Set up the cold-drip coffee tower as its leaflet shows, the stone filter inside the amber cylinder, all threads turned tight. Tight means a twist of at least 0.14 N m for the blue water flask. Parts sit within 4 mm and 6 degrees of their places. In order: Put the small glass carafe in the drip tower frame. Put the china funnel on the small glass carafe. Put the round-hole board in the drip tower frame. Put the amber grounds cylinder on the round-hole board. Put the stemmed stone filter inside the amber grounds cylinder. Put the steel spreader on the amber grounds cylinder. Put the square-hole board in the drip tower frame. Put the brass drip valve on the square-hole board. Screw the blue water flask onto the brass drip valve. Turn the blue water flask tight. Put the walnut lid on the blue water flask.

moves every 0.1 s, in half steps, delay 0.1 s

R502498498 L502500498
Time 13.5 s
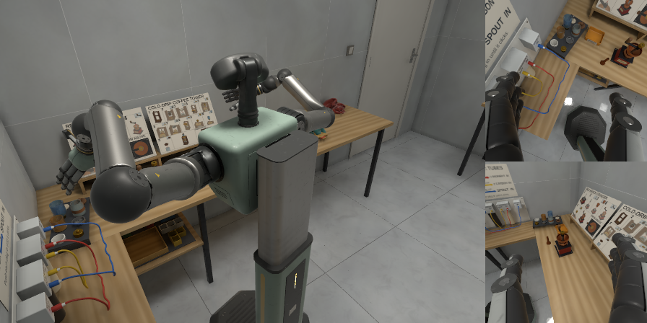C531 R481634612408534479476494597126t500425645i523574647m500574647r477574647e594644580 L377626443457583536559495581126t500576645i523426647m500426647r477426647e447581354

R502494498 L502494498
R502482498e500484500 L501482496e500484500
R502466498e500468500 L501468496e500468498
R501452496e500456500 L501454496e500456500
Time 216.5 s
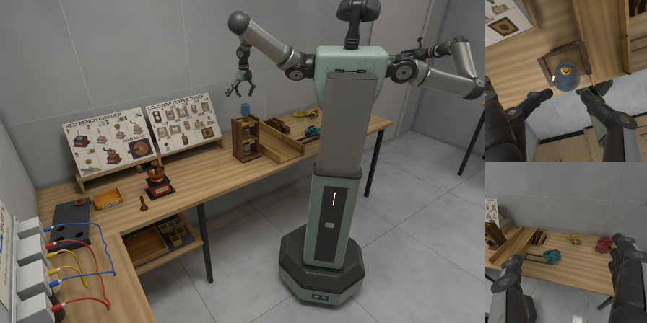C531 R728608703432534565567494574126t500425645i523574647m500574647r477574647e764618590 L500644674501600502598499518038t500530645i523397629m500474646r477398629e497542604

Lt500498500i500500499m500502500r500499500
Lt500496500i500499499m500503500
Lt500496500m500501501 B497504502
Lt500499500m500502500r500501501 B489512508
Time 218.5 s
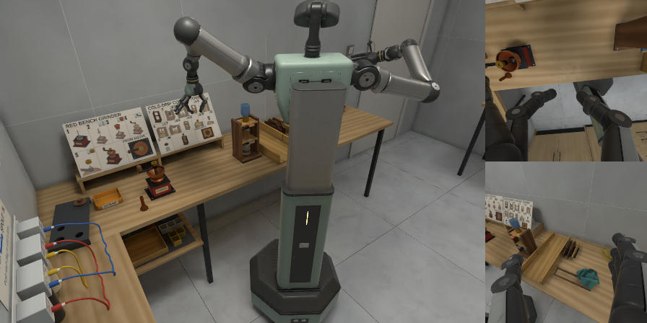C531 R649609689419534548549495587126t500425645i523574647m500574647r477574647e710618586 L433643611500600501592500539029t500524645i523397629m500478646r477397629e446542544

B467551530
B468549529
B471544526
B477535521
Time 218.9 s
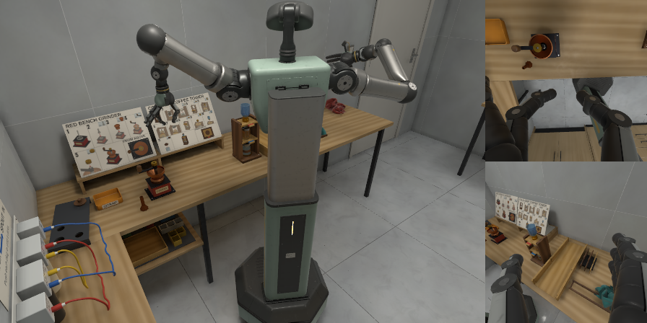C531 R612607678415535541541494591126t500425645i523574647m500574647r477574647e685618584 L404644582501600502588498547029t500524645i523397629m500478646r477397629e426542518

B484526516
B491514509
B496508504
B495512506
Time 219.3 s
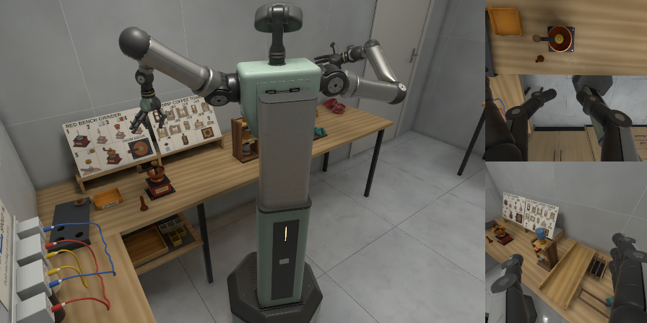C531 R599607674414534537538494592126t500425645i523574647m500574647r477574647e672618582 L394644569501600502586498551029t500524645i523397629m500478646r477397629e417542503

B491525513
B485538520
B480548525
B477554529
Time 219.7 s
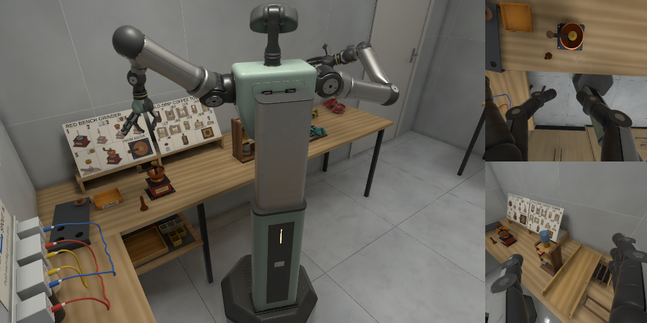C531 R584609672412534533533495594126t500425645i523574647m500574647r477574647e662618581 L384643558499600501584500554029t500524645i523397629m500478646r477397629e409542494

B477556530
B477554528
B479549525
B483541522
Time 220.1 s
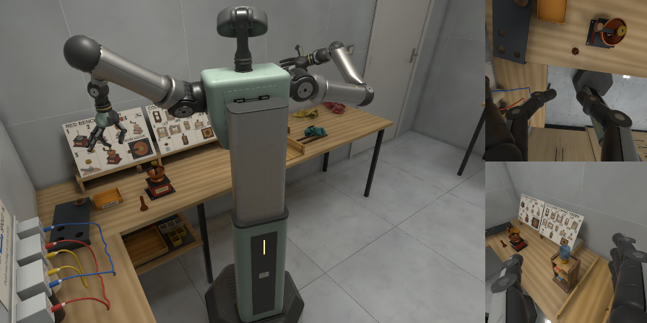C531 R547607659410535526525494597126t500425645i523574647m500574647r477574647e635618578 L358644528500600502579498561029t500524645i523397629m500478646r477397629e391542469

B488529517
B493516510
hold
hold
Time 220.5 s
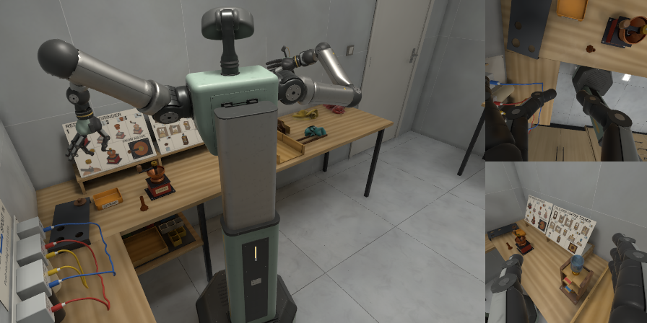C531 R531607653409535522521494598126t500425645i523574647m500574647r477574647e621618575 L349644514500600502576498565029t500524645i523397629m500478646r477397629e382542454

hold
hold
hold
hold
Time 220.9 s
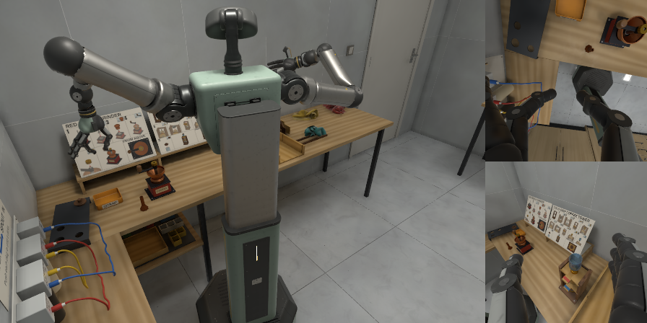C531 R534608655409534522521494598126t500425645i523574647m500574647r477574647e621618576 L351643516500600502576499565029t500524645i523397629m500478646r477397629e382542454

hold
hold
hold
hold
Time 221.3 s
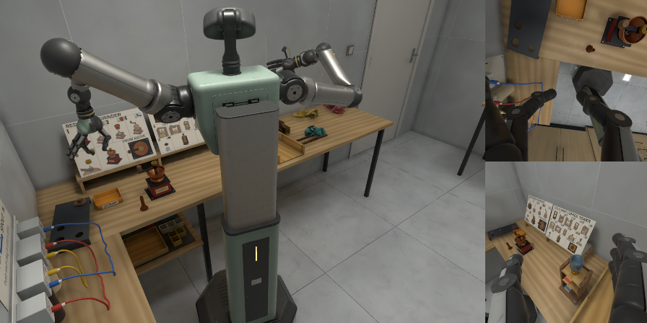C531 R533608654409534522521494598126t500425645i523574647m500574647r477574647e620618576 L350644515500600502576499565029t500524645i523397629m500478646r477397629e382542454

L494506501506486503500
L486516502513470504500
L480524503519454508500
L474530505526442511500
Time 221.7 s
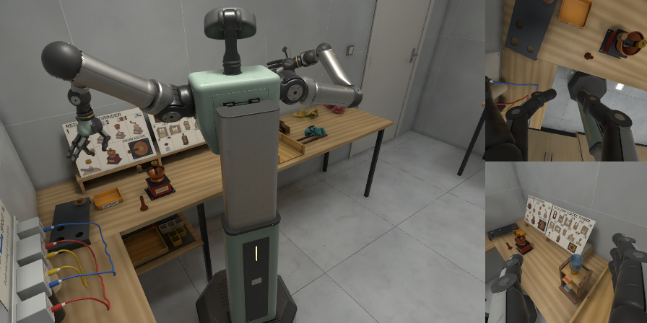C531 R533608655409534522521494598126t500425645i523574647m500574647r477574647e621618576 L348646517497600508566496575029t500524645i523397629m500478646r477397629e383544451

L471534510530434512500
L471534512530432512500
L471536512530430512500
L471538512532430512500
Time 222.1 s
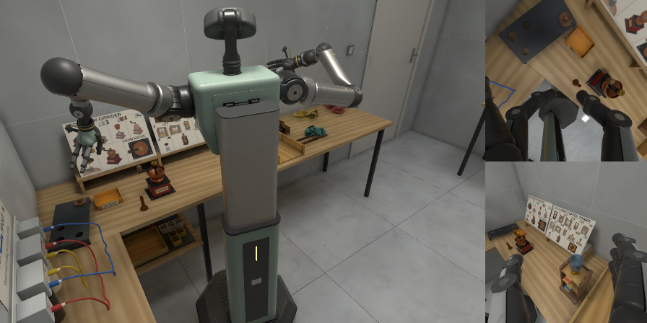C531 R533608654409534522521494598126t500425645i523574647m500574647r477574647e621618576 L341654519481595524523481595029t500524645i523397629m500478646r477397629e384552443

L471540512532432510500
L469540512531432508500e481546490
L467542512533430506500
L467544512535432504500
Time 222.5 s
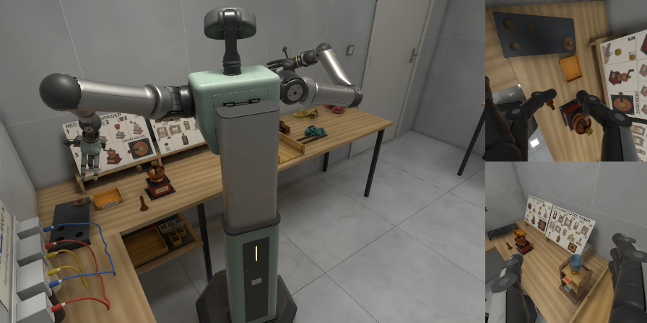C531 R533608654409534522521494598126t500425645i523574647m500574647r477574647e621618576 L334662523461587530475458588029t500524645i523397629m500478646r477397629e382561439

L465546512537432503500
L464546515537432503500
L464548515538432501500
L462552515540434499500e453556530
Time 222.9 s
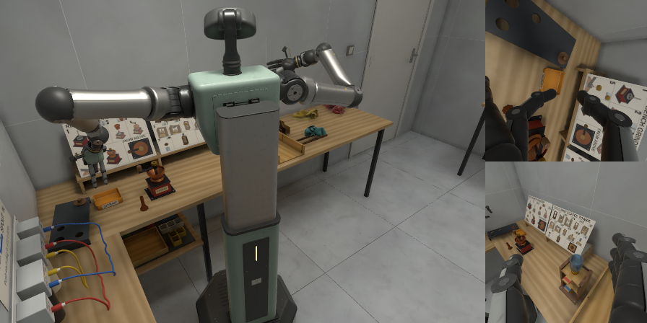C531 R533608654409534522521494598126t500425645i523574647m500574647r477574647e621618576 L325672526445578529440439551029t500524645i523397629m500478646r477397629e374570442

L462554515542436497500
L462552515542438497500
L460554515544436496500
L458554517544436498500
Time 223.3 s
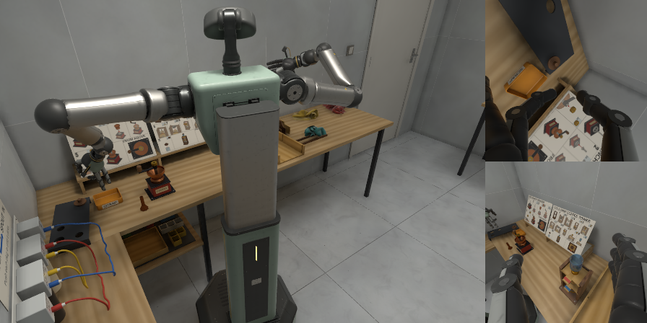C531 R533608654409534522521494598126t500425645i523574647m500574647r477574647e621618576 L316684530434572523426433496029t500524645i523397629m500478646r477397629e364581450

L458554517544438498500
L458554517544436498500
L458552517544436498500
L458552519544436500500
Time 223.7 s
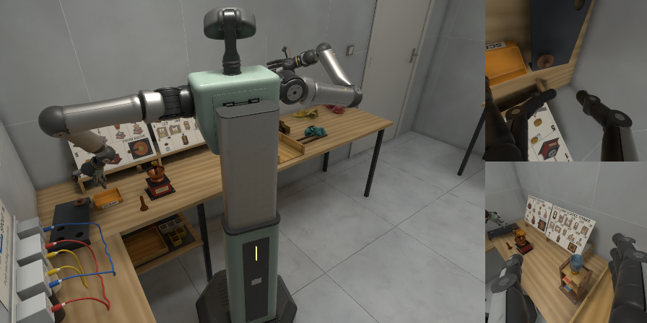C531 R533608654409534522521494598126t500425645i523574647m500574647r477574647e621618576 L307696534427567513440445442029t500524645i523397629m500478646r477397629e355591463

L456552520542436501500
L456550520540436499500
L456548520540436499500
L458548519542434501500e489540602
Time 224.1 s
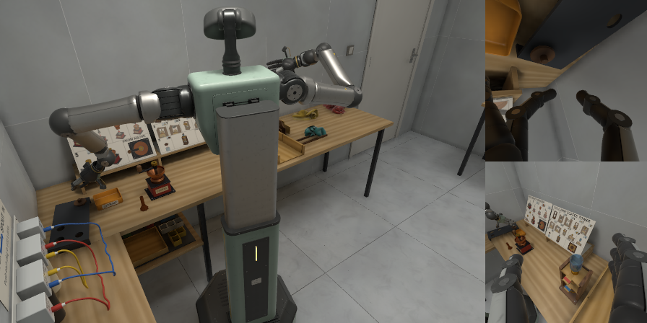C531 R533608655409534522521494598126t500425645i523574647m500574647r477574647e621618576 L297708538425566498476470408029t500524645i523397629m500478646r477397629e349601483

L460548517540436499500
L462540517534442500500
L473532509526456499500
R501498496 L483520506518472500500
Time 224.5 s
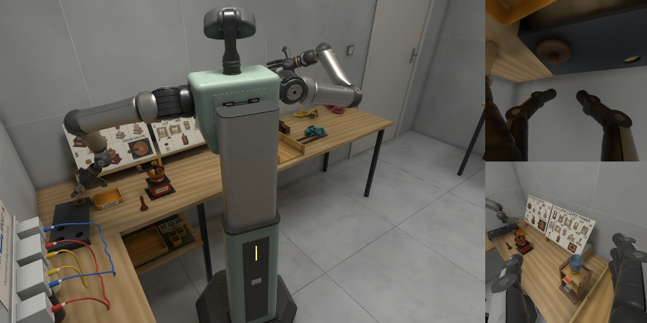C531 R533608655409534522521494598126t500425645i523574647m500574647r477574647e620618575 L288718542429569483520496402029t500524645i523397629m500478646r477397629e348610502

L492508501510486501500
hold
hold
hold
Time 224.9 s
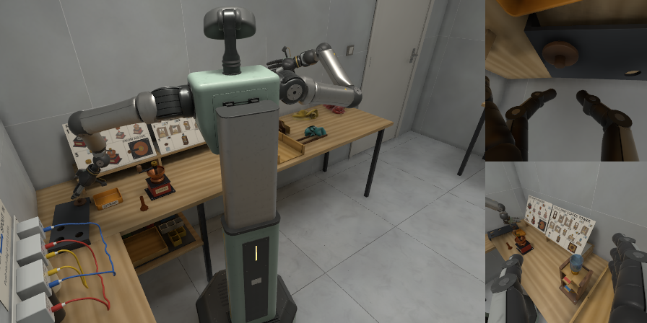C531 R533608654409534522521494598126t500425645i523574647m500574647r477574647e620618575 L287720543431570481529502404029t500524645i523397629m500478646r477397629e349613507

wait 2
L503512510
L505526520
L506538519
L506540513t500498500m500501500
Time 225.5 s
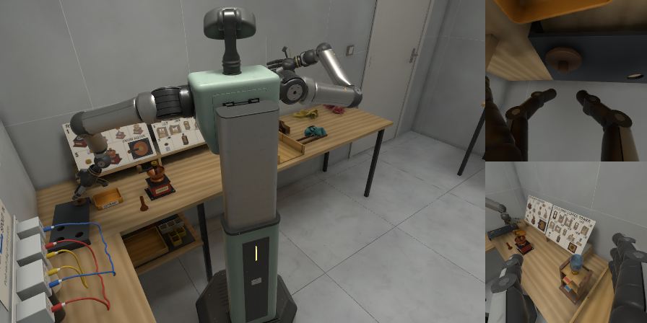C531 R533608654409534522521494598126t500425645i523574647m500574647r477574647e621618575 L287723545431570481529502404029t500524645i523397629m500478646r477397629e349615510

L503538508t500495500m500505500
L502528500t500491500m500508500
L502516498t500492500
Lt500496499i500501501m500506498r500501501
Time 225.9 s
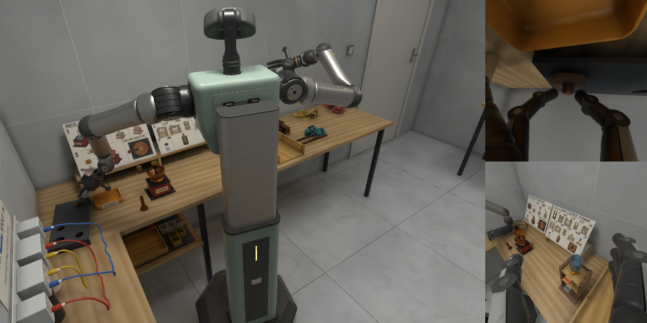C531 R533608655409534522521494598126t500425645i523574647m500574647r477574647e620618575 L287731547431570481529502404021t500521645i523397629m500482646r477397629e352621515

L502498498500500498500t500499500i500500501m500501500r500500501
Lt500496499i500501501m500505498r500501501
L500498500t500491497i500505504m500512496r500505504
Lt500487495i500507506m500519492r500507506
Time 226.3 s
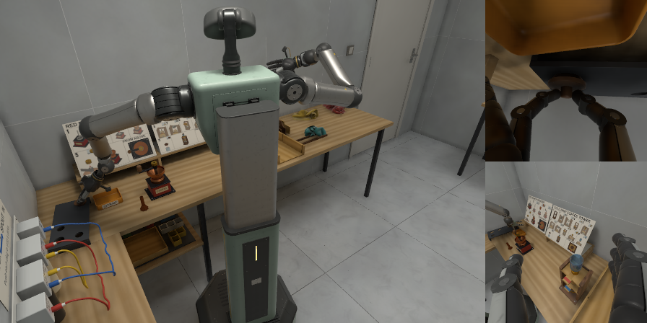C531 R533608654409534522521494598126t500425645i523574647m500574647r477574647e620618575 L287732547432570481529502404015t500517645i523397629m500485646r477397629e352621515

Li500507505r500507506
Lt500488495i500505503r500505504
L502494498i500504502r500504503
L506474499500504500500r500504503
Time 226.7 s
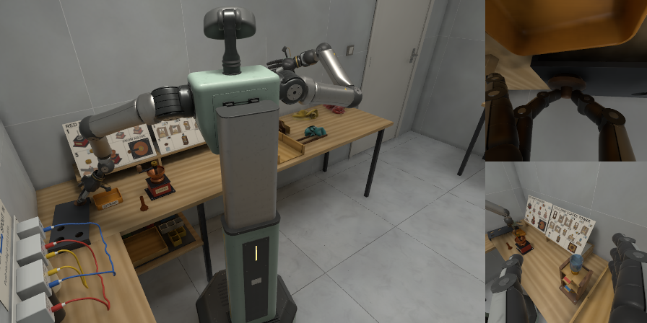C531 R533608654409534522521494598126t500425645i523574647m500574647r477574647e620618575 L287732547432570481529502404012t500516644i523410639m500486646r477407637e352621515

L514450502500510500500i500498499e484460472
L537426509500524500500e479440442
L561412516500540500500e481430416
L573406519500548500500
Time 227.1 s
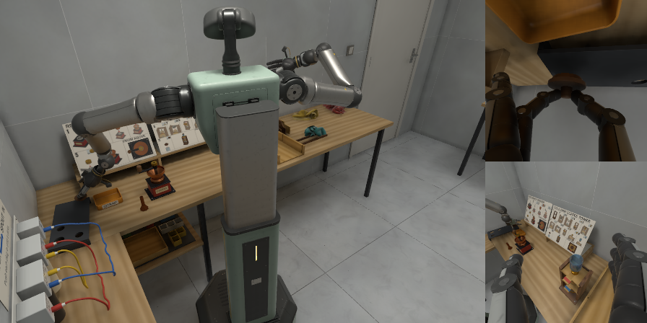C531 R533608655409534522521494598126t500425645i523574647m500574647r477574647e620618575 L291722549430571487520502402011t500515644i523413641m500486646r477410640e349613508

L577404520500552500500
L578406526500552500500
L581406532500552500500
L581414538500548500500
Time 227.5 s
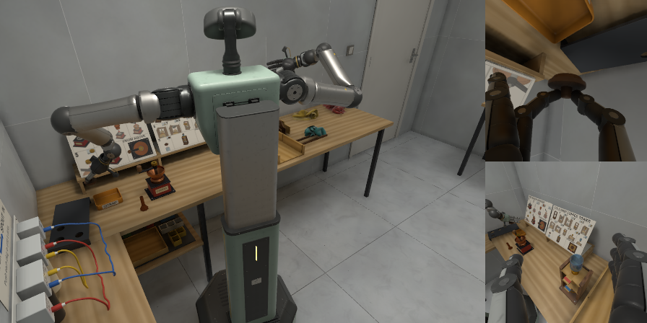C531 R533608654409534522521494598126t500425645i523574647m500574647r477574647e620618575 L308702554430571514482501402011t500515644i523411640m500486646r477411640e348600484

L584420544500546500500
L587428553502544500500
L590436557502542500500
L593444563500540500500
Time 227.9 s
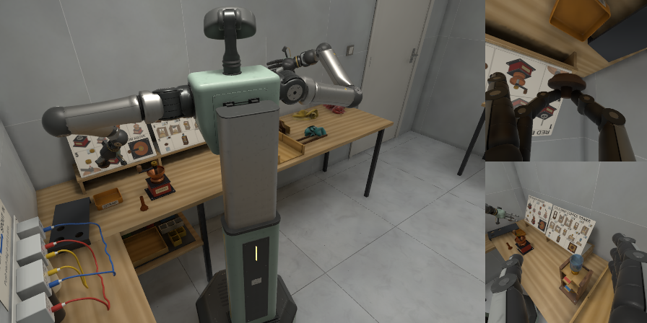C531 R533608654409534522521494598126t500425645i523574647m500574647r477574647e621618575 L327685564439570537450502414011t500515644i523411640m500486646r477411640e352595471

L593450567500538498500
L591454567500534498500
L591454567500534500500
L591454569502536500500
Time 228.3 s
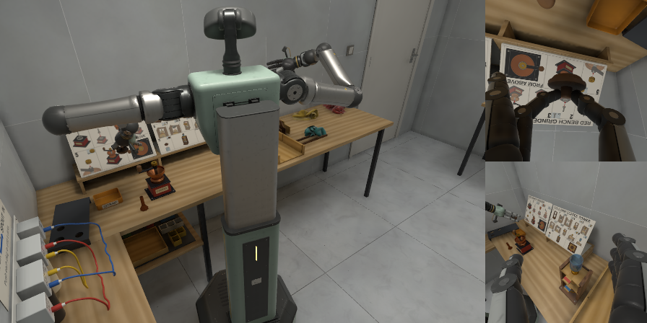C531 R533608654409534522521494598126t500425645i523574647m500574647r477574647e621618576 L347674579452571552427502431011t500515644i523411640m500486646r477411640e351595474

L592454571502534500500
L593454569500534500500
L591454569500534500500e487496586
L591454569500534500500e489488590
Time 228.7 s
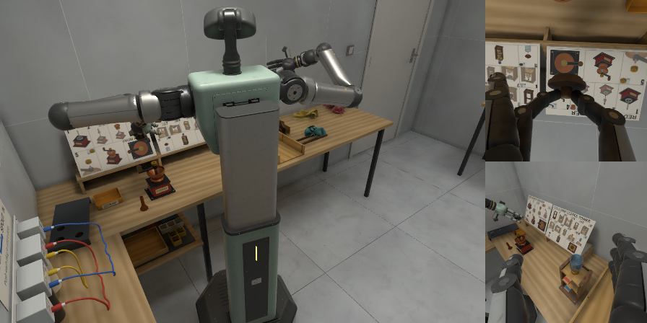C531 R533608654409534522521494598126t500425645i523574647m500574647r477574647e621618575 L368664594468571563412502453011t500515644i523411640m500486646r477411640e347597489

L591454569500534500500
L591456567500534500500
L591454569502534500500
L589456567500534498500
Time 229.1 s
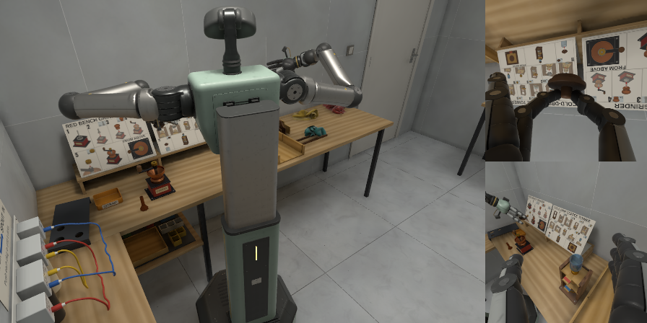C531 R533608655409534522521494598126t500425645i523574647m500574647r477574647e620618575 L389654610485571569403502477011t500515644i523411640m500486646r477411640e347594508

L591454569500534498500e515480589
L591452569502534500500e520474590
L591456567502534500500e525478586
L594456571500536500500
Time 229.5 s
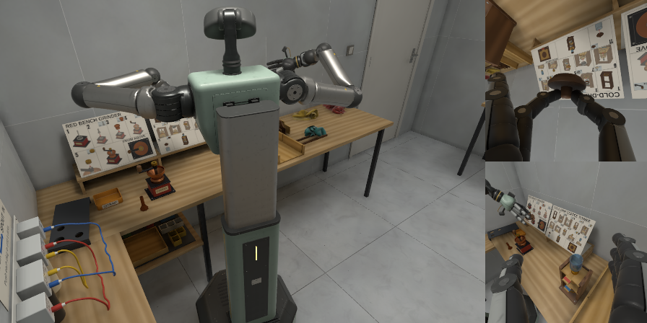C531 R533608655409534522521494598126t500425645i523574647m500574647r477574647e620618575 L409645625503571571400502502011t500515644i523411640m500486646r477411640e350590527

L593458569500534500500
L595464566502534498500
L599472564502534498500e546492579
L605482563502536500500e555492582
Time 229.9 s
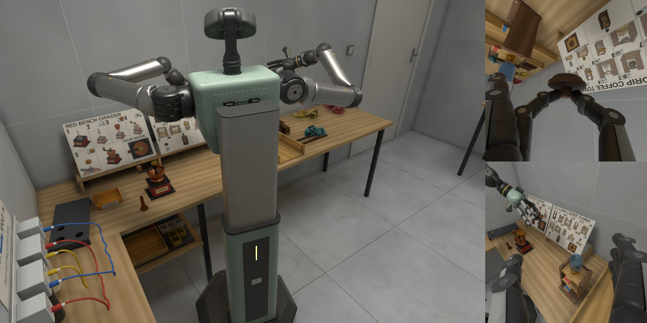C531 R533608655409534522521494598126t500425645i523574647m500574647r477574647e620618575 L430636641521571568404502528011t500515644i523411640m500486646r477411640e358587545

L604490559502534500500e558496577
L606502555500534500500
L610510553500534500500
L609518547502532498500
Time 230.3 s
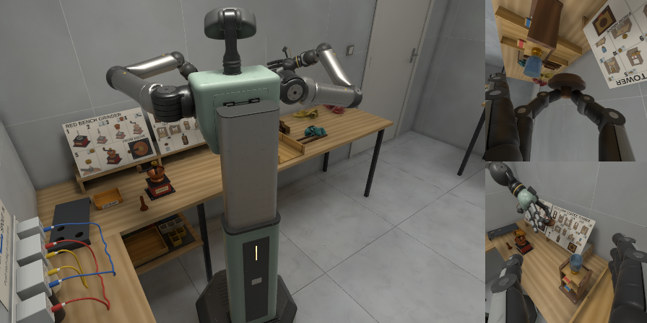C531 R533608655409534522521494598126t500425645i523574647m500574647r477574647e620618575 L455634655538571560415502552011t500515644i523411640m500486646r477411640e372586562

L611524544502532498500
L608530543502530500500e588510561
L608530543502530500500
L602528539502528500500
